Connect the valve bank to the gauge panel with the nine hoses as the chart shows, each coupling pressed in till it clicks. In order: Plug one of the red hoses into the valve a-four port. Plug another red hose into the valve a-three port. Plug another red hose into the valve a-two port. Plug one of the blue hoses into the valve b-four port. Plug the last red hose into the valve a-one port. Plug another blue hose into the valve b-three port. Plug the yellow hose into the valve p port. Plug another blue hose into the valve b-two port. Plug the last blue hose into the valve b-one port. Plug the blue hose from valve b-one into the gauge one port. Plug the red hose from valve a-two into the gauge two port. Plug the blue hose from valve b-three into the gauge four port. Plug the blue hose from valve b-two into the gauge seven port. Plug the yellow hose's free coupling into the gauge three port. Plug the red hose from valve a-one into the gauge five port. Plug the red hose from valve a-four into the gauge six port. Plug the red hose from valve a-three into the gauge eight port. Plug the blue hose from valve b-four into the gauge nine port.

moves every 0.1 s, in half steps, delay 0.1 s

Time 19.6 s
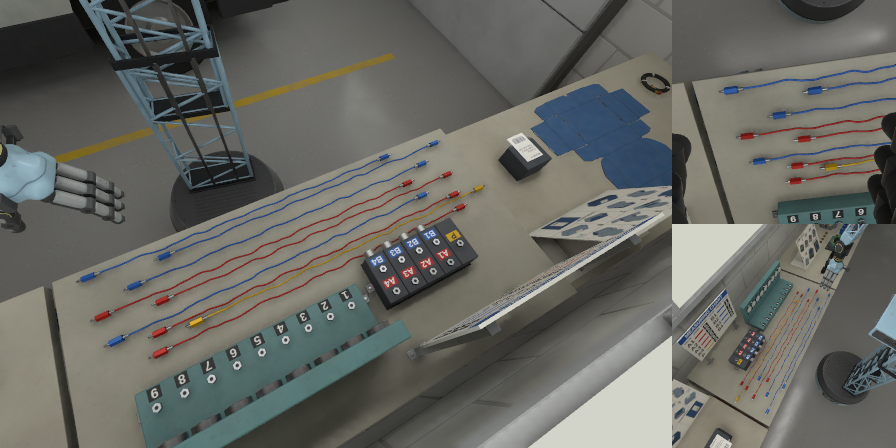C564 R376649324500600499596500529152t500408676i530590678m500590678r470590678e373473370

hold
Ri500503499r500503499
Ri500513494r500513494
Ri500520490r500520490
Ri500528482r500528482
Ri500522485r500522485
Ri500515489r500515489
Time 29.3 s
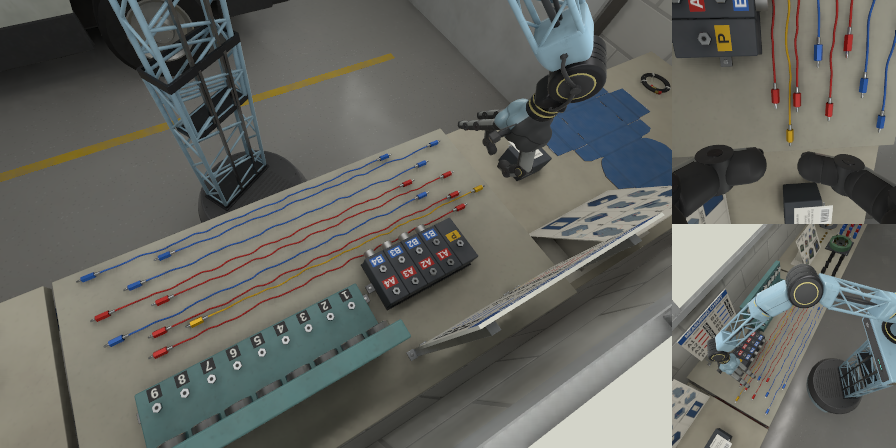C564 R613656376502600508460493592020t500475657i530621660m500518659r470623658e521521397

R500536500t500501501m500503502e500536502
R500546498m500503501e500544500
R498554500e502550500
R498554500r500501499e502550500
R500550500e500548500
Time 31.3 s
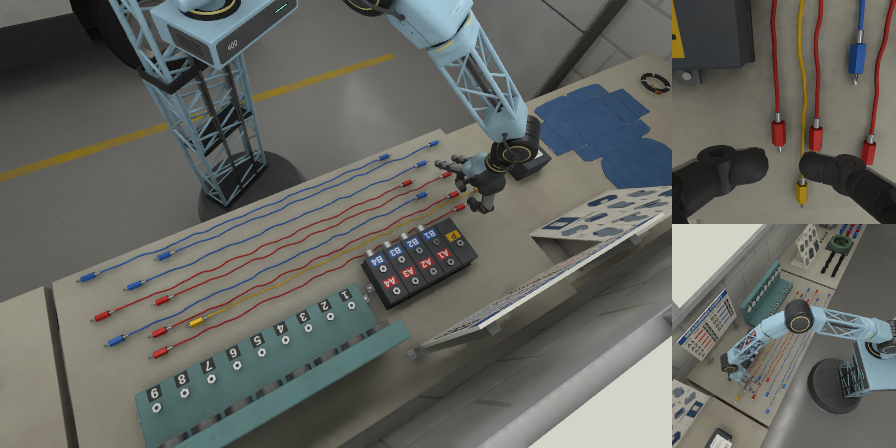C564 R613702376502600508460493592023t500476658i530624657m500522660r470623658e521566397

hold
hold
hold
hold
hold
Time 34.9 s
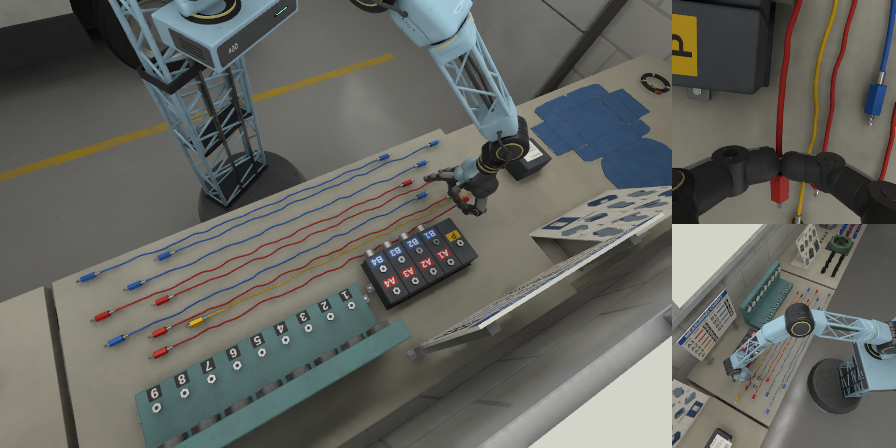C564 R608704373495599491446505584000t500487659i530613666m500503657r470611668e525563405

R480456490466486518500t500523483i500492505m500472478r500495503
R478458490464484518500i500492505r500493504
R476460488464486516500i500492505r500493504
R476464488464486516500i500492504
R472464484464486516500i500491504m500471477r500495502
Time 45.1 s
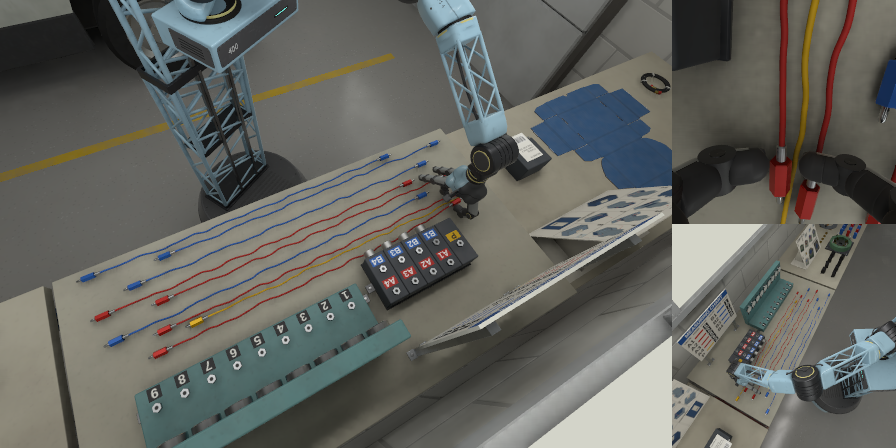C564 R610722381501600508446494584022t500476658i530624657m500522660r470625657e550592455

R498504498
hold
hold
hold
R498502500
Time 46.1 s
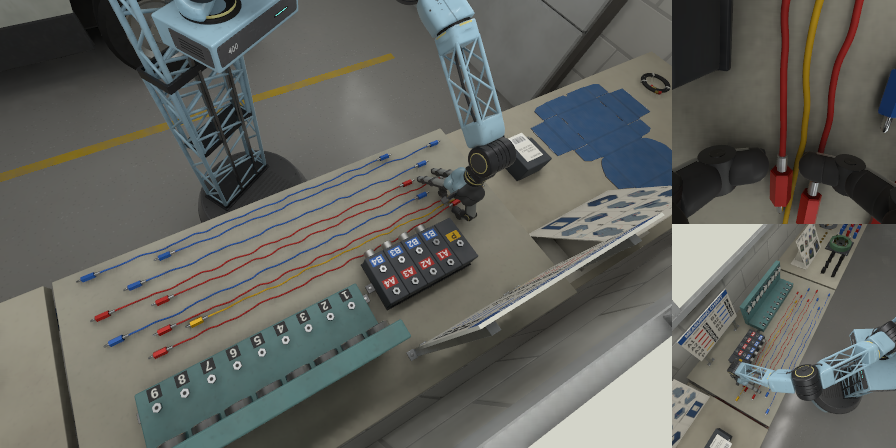C564 R609723380501600508446494584022t500476658i530624657m500522660r470625657e550593454

hold
Rt500503500m500496500
R500500500t500505500m500495500
Rm500495500
Rt500504500m500495500
R500500500t500503500m500495500
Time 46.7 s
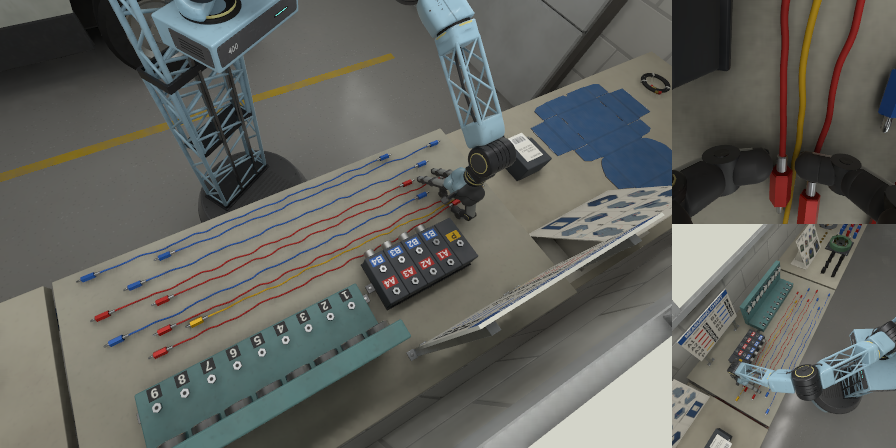C564 R609723380501600508446494584014t500480658i530624657m500518660r470625657e550593454

Rt500503500m500495500
Rt500504500m500495500
Rt500499500m500495500
Rm500498500
Rt500503498i500498502m500494497r500499501
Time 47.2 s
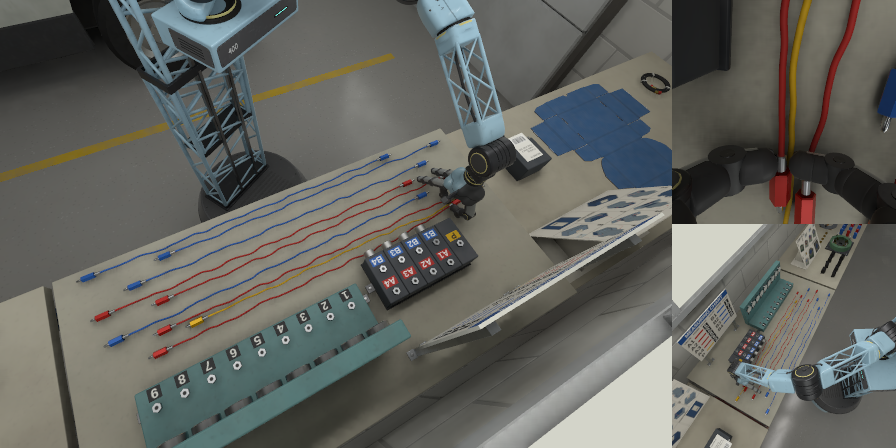C564 R609723381502600508446494584008t500482658i530624657m500513661r470625657e550593454

Ri500496503r500498502
Ri500495504r500497502
Ri500496503m500495497r500497502
Ri500498502
R500496500t500503499i500498502m500494497r500497503
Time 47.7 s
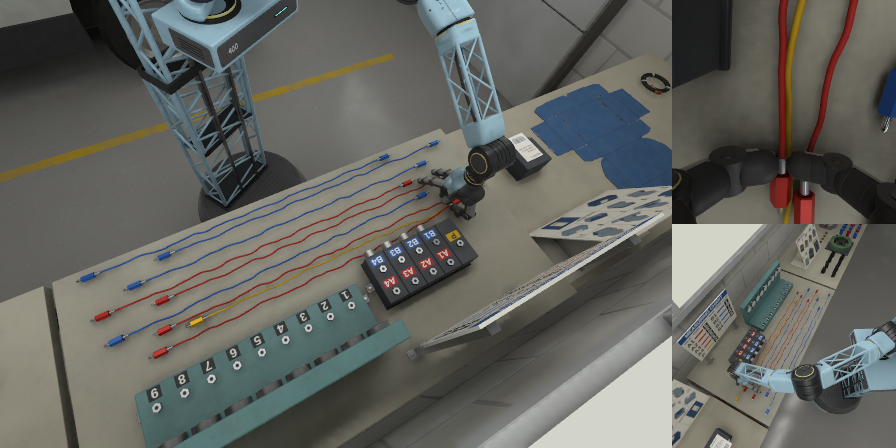C564 R609723380502600508446494584005t500484657i530620661m500513660r470621660e550593454

R500484500i500498502m500493496r500496503
R500472500t500503499i500497502r500495504
R500462500t500504499i500497502m500494498r500498502
R500462500t500504498i500496503m500494497r500496503
R500464500t500505498i500495504m500493497r500495503
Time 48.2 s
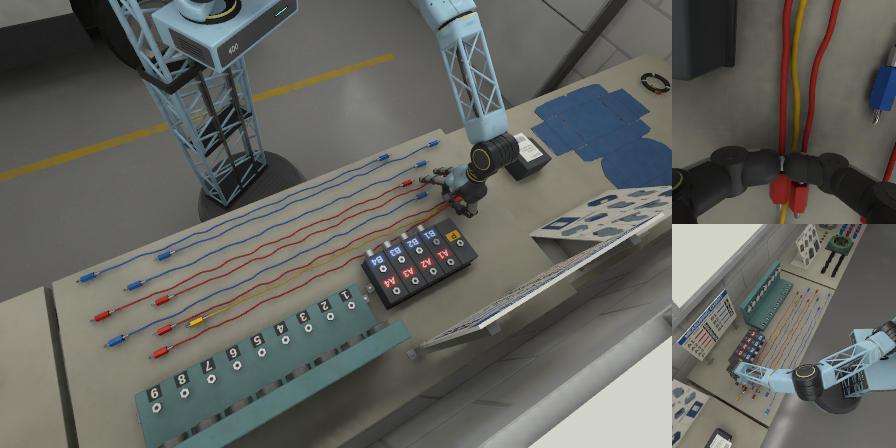C564 R609717381502600508446495584001t500485657i530616664m500510659r470617663e550588456

R500474500t500506497i500494504m500491495r500497502
Ri500495504r500495503
Rt500507496i500496503m500489494r500494504
Ri500496503r500493504
Rt500508496i500499501m500488493r500494504
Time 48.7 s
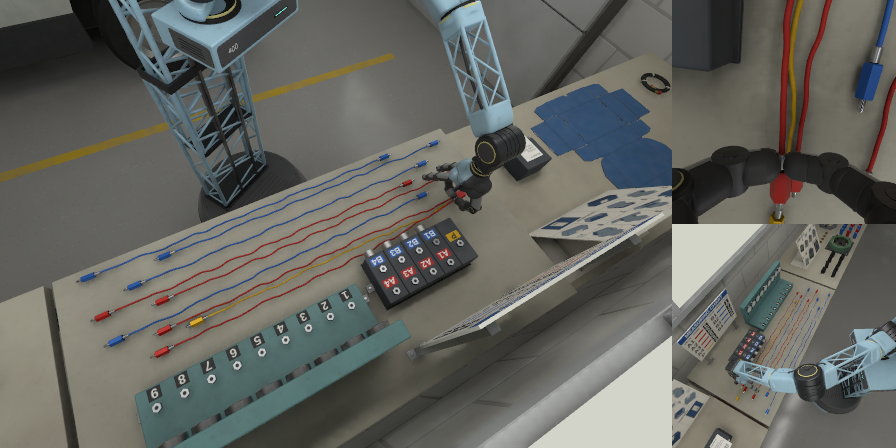C564 R609713381502600508446495584001t500485658i530609669m500510660r470609669e550586456

R498496498i500499500m500487493r500495503
R494482496498500498500t500509495m500486492r500495503
R488464492496502496500t500510494i500501499m500485491r500496502
R478446488486500492500i500496502m500484490r500496502
R470436482476494490500t500511494i500494504r500496502
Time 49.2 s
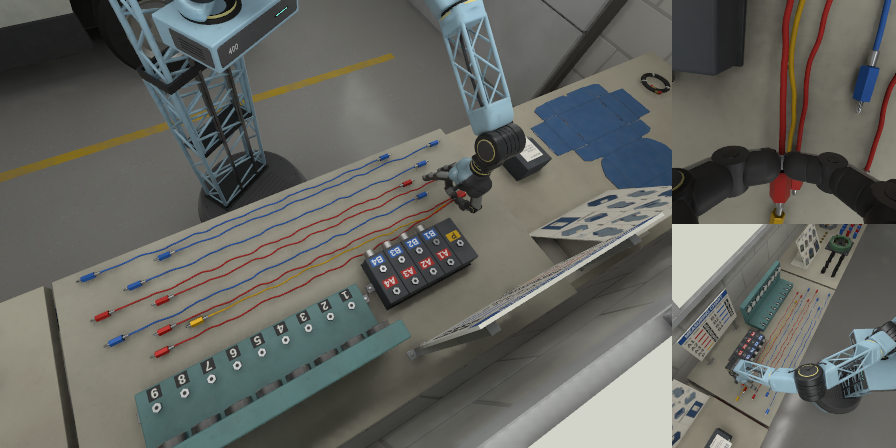C564 R608709379503600506446497584001t500485658i530608670m500509660r470602673e549580460

R462438478468490490500m500483489r500496502
R458444476464486492500t500512493i500496502m500482489r500498501
R454452472462486494500i500500499m500482488r500501499
R454456472462484496500t500513492m500481488r500503498
R454460470462484500500m500480487r500504498
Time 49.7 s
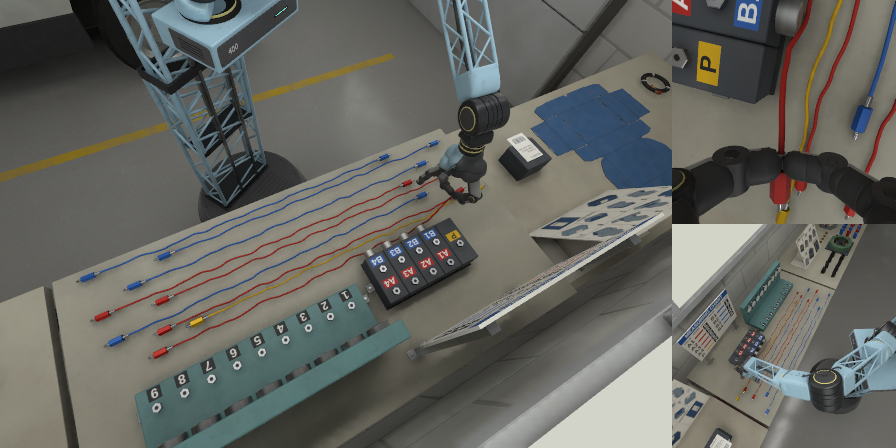C564 R598695373512597479439524575000t500486658i530601673m500509660r470599674e545564476

R452464468462482502500t500513491i500502499r500505498
R452470468462482504500t500514491i500502499m500479486r500504498
R450474468462482506500
R452478466462482508500t500515490m500478485
R454482468464482508500
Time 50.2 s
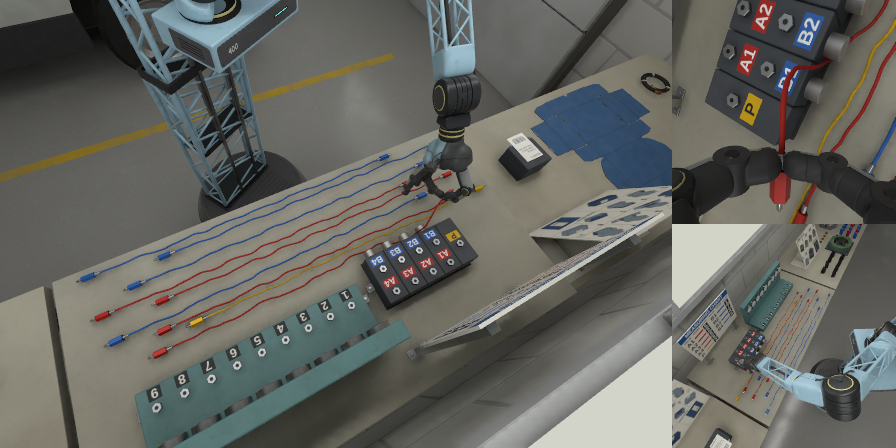C564 R587687364516586452428543554000t500486659i530604671m500509660r470604672e542556483

R458486472468484508500m500477484
R458488472472488510500t500516489m500476483e469430422
R460488474474488510500i500499501r500499501e467438412
R462488474472486512500t500517488m500475482e473456424
R462486472470482512500e484478446
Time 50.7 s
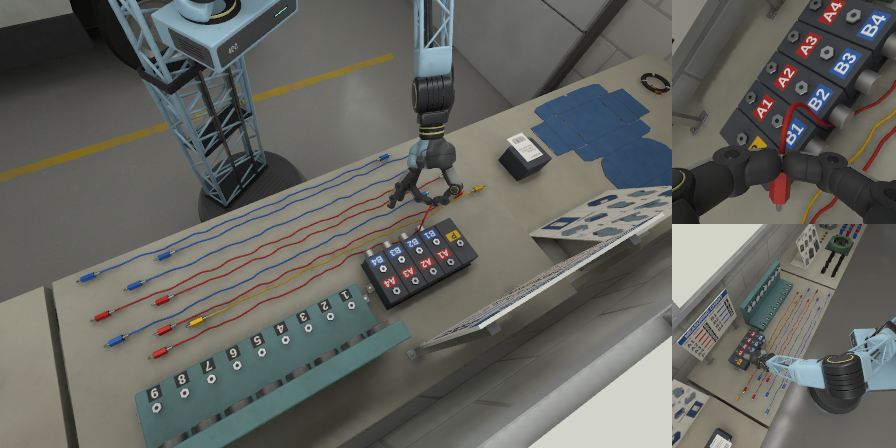C564 R576683357517573434418548531000t500486659i530604672m500509660r470604672e534540465

R458488468468482514500i500498501m500474481r500498501e498502474
R458490468468482516500t500518487i500498501m500473480r500498501e508516490
R458488466466484516500e516526498
R458490464466484516500t500519486i500498501m500472479r500498501e520534504
R458490464466484516500e524542506
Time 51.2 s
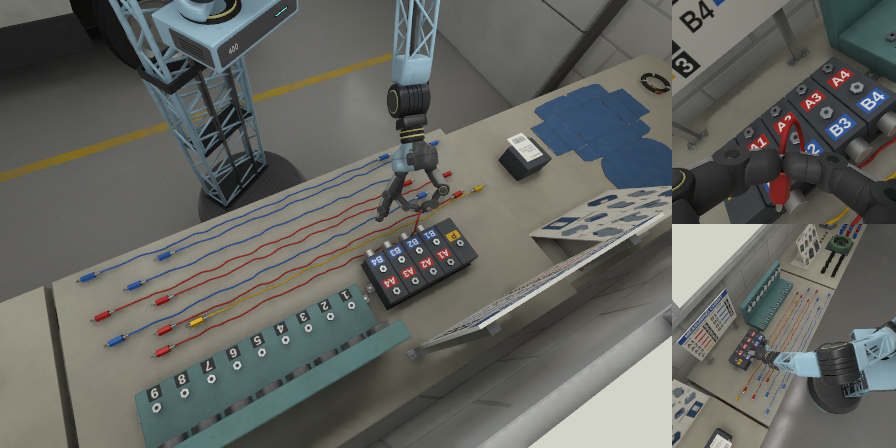C564 R566679349520555419409542505000t500486659i530602673m500509660r470602673e536543461

R458492464468484518500t500520486i500498501m500471478r500498501e526550508
R460492464468484518500
R458494460468484518500t500520485i500498501m500470477r500498501
R462494458466486516500
R462494454466486516500t500521484i500497501m500469475r500497501
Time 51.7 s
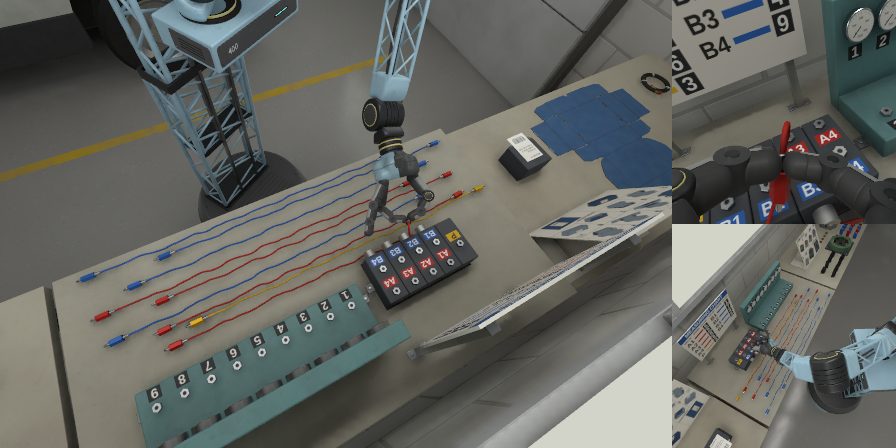C564 R556677339526535410405525483000t500486659i530600674m500509660r470600674e542556462

R466496454466486516500e536602514
R468496448464486516500t500522483i500498501m500468474r500498501
R476500446464486514500
R483502434466488510500i500498501m500467473r500498501
R499512416474492506500
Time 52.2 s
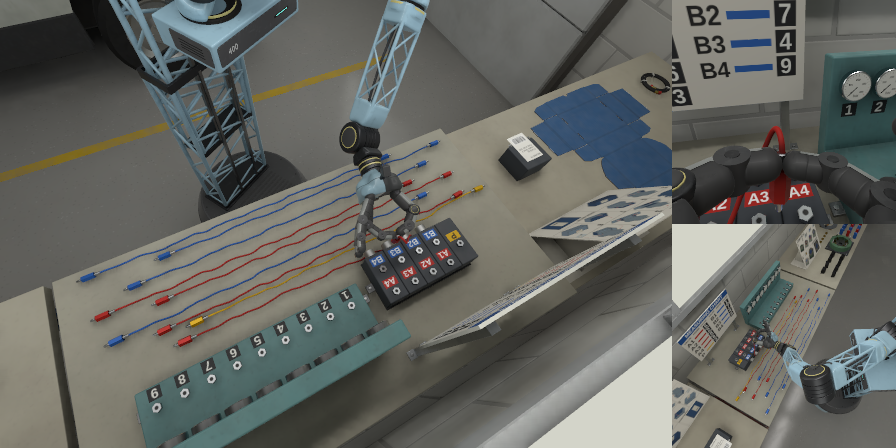C564 R549676326534512407406504466000t500486659i530597675m500509660r470597675e549581460

R515520406482494500500
R527526412
R527530426
R524530452
R514530474
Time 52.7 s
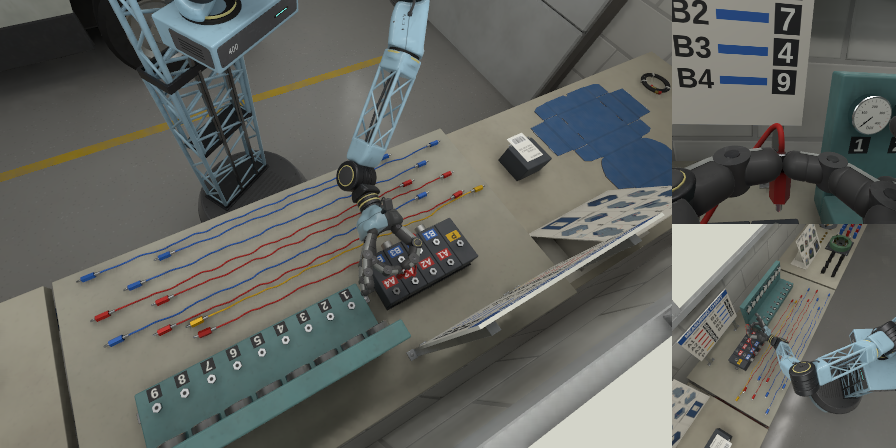C564 R554681306537502407407500463000t500486659i530595676m500509660r470596676e549597447

R506524490i500499501m500468474r500499501
R502516496t500520485i500498501m500470477r500498501
Rt500517487i500496502m500474481r500496502
R500502500t500514490i500494502m500479486r500494502
Rt500511492m500484490
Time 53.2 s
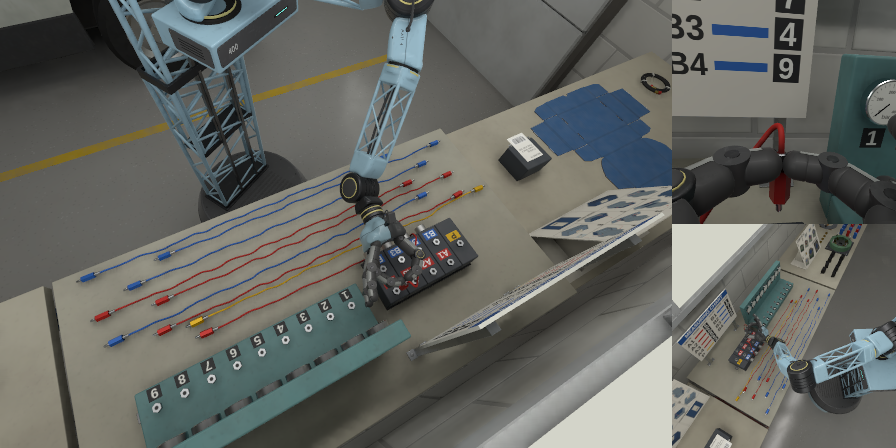C564 R555686303537503407407500463000t500486659i530593677m500509660r470593677e549600445

Ri500499500r500499500
Ri500503499r500503499
R498504500
R496512502
R496518502
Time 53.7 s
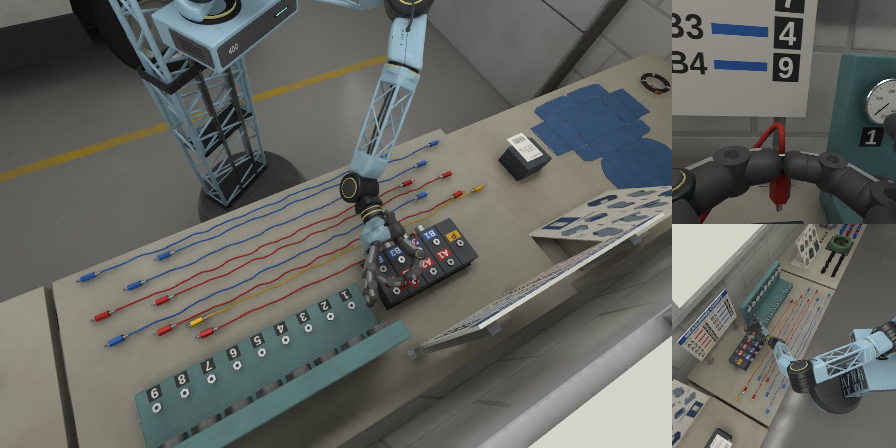C564 R555686303537503407407500463000t500486659i530592677m500509661r470592677e549601445

R498518502i500502499m500483489r500502499
R498518500
R498518500
R500518500
R500516500502500500500
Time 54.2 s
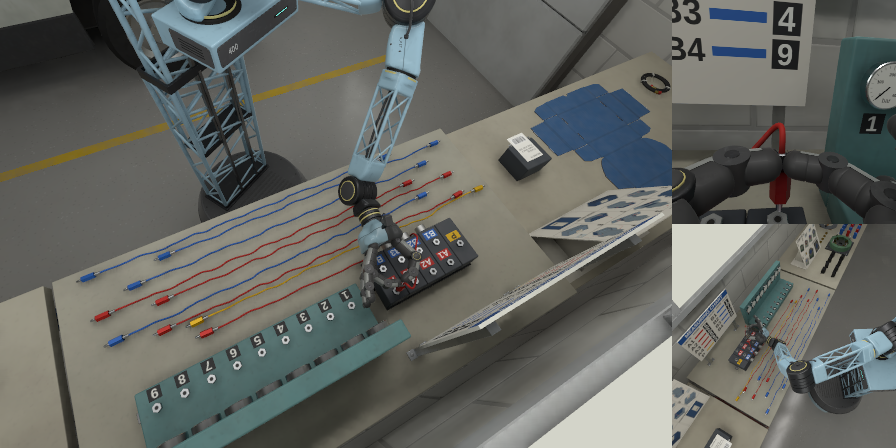C564 R554691304537503407407500463000t500486659i530594676m500509661r470594676e549605445

R500516500
R500516500
R500514500
Rt500513491m500481487
Rt500515489m500478484
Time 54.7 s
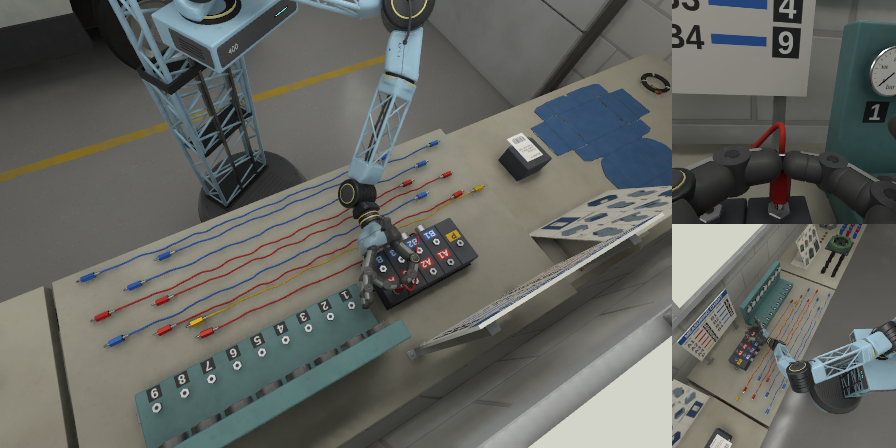C564 R554694304537503407407500463000t500486659i530594676m500509660r470594676e549607444

Rt500517488m500474482
Rt500519486m500471479
R500508500t500522483m500467473
R500514500
R500520500
R500522502e498512494
